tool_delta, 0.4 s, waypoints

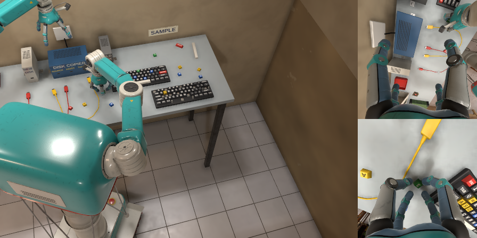R -315 1348 1060, 0 100 0, 98 0 22, 30, tips 0 -22 123, 22 0 123, 0 21 123, -21 0 123. L -500 1073 1154, 0 100 0, 97 0 -26, 126, tips 0 73 123, 73 0 123, 0 -73 123, -73 0 123. Base. Camera 2194, 4 83 55, 100 -5 0

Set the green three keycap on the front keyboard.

R500500516500500500501t500500500i500500500m500500500r500500500 L500500500
